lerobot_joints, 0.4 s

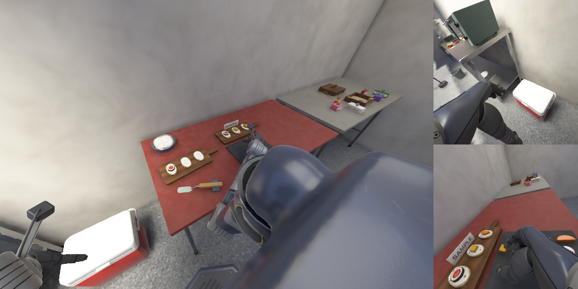R joints 19 22 59 94 1 -46 45, 348 -678 76, 75 -29 -59, -37 -93 -1, 23, tips 15 21 124, 15 73 125, 6 44 74, -10 40 66, -21 39 59. L joints 37 89 -91 125 51 -102 132, 433 130 173, 18 -21 -96, -73 -68 1, 96, tips 15 12 123, 21 -106 124, 4 -106 125, -13 -107 122, -28 -104 102. Torso joints 496. Base. Head -51 43. Camera 85 -65 623, 46 -57 -68, -78 -63 0
{"right_j1.pos": 18.5, "right_j2.pos": 21.8, "right_j3.pos": 58.6, "right_j4.pos": 93.6, "right_j5.pos": 0.5, "right_j6.pos": -45.6, "right_j7.pos": 45.0, "right_grip.pos": 24, "right_thumb_x.pos": 14.9, "right_thumb_y.pos": 20.7, "right_thumb_z.pos": 124.4, "right_index_x.pos": 15.3, "right_index_y.pos": 73.2, "right_index_z.pos": 125.4, "right_middle_x.pos": 6.3, "right_middle_y.pos": 43.9, "right_middle_z.pos": 74.0, "right_ring_x.pos": -9.8, "right_ring_y.pos": 40.1, "right_ring_z.pos": 65.8, "right_little_x.pos": -21.2, "right_little_y.pos": 39.3, "right_little_z.pos": 59.1, "left_j1.pos": 37.3, "left_j2.pos": 88.7, "left_j3.pos": -91.1, "left_j4.pos": 124.5, "left_j5.pos": 50.7, "left_j6.pos": -102.3, "left_j7.pos": 131.8, "left_grip.pos": 100, "left_thumb_x.pos": 15.0, "left_thumb_y.pos": 12.0, "left_thumb_z.pos": 123.1, "left_index_x.pos": 21.1, "left_index_y.pos": -105.6, "left_index_z.pos": 124.2, "left_middle_x.pos": 4.0, "left_middle_y.pos": -106.2, "left_middle_z.pos": 125.3, "left_ring_x.pos": -12.6, "left_ring_y.pos": -106.9, "left_ring_z.pos": 121.5, "left_little_x.pos": -28.2, "left_little_y.pos": -104.4, "left_little_z.pos": 102.2, "t1.pos": 496.2, "forward.pos": 0.0, "left.pos": 0.0, "turn_left.pos": 0.0, "pan.pos": -51.0, "tilt.pos": 42.7}

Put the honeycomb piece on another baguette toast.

{"right_j1.pos": 19.2, "right_j2.pos": 26.6, "right_j3.pos": 60.9, "right_j4.pos": 88.5, "right_j5.pos": -10.6, "right_j6.pos": -41.6, "right_j7.pos": 50.6, "right_grip.pos": 24, "right_thumb_x.pos": 15.0, "right_thumb_y.pos": 21.0, "right_thumb_z.pos": 124.4, "right_index_x.pos": 15.2, "right_index_y.pos": 72.7, "right_index_z.pos": 125.4, "right_middle_x.pos": 6.2, "right_middle_y.pos": 43.9, "right_middle_z.pos": 73.8, "right_ring_x.pos": -9.9, "right_ring_y.pos": 40.0, "right_ring_z.pos": 65.7, "right_little_x.pos": -21.0, "right_little_y.pos": 39.3, "right_little_z.pos": 59.1, "left_j1.pos": 37.3, "left_j2.pos": 88.7, "left_j3.pos": -91.1, "left_j4.pos": 124.6, "left_j5.pos": 50.8, "left_j6.pos": -102.3, "left_j7.pos": 131.8, "left_grip.pos": 100, "left_thumb_x.pos": 15.0, "left_thumb_y.pos": 11.9, "left_thumb_z.pos": 123.1, "left_index_x.pos": 21.1, "left_index_y.pos": -105.6, "left_index_z.pos": 124.2, "left_middle_x.pos": 4.0, "left_middle_y.pos": -106.2, "left_middle_z.pos": 125.3, "left_ring_x.pos": -12.6, "left_ring_y.pos": -106.9, "left_ring_z.pos": 121.5, "left_little_x.pos": -28.2, "left_little_y.pos": -104.4, "left_little_z.pos": 102.2, "t1.pos": 496.2, "forward.pos": 0.0, "left.pos": 0.0, "turn_left.pos": 0.0, "pan.pos": -50.9, "tilt.pos": 42.7}
